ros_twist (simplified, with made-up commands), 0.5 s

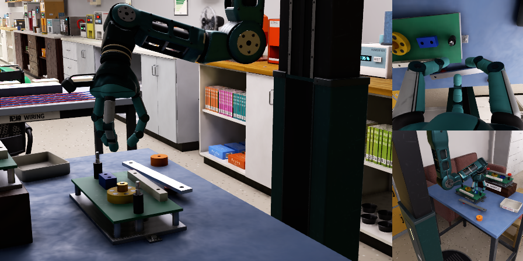R 383 20 947, -1 0 -100, -52 -85 1, 38, tips 0 -28 152, 23 13 151, -24 14 152. Base. Camera 681 1061 1202, -40 -89 -21, -91 41 -1

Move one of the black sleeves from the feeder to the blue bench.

twist: {linear: {x: 0.070, y: 0.014, z: -0.023}, angular: {x: 0.00, y: 0.00, z: -0.15}}
gripper: {position: 0.026}
thumb: {thumb_x: 0.000, thumb_y: 0.012, thumb_z: 0.000}
index: {index_x: -0.009, index_y: -0.005, index_z: -0.001}
middle: {middle_x: 0.009, middle_y: -0.006, middle_z: -0.001}
cmd_vel: {linear: {x: 0.000, y: 0.000}, angular: {z: 0.000}}
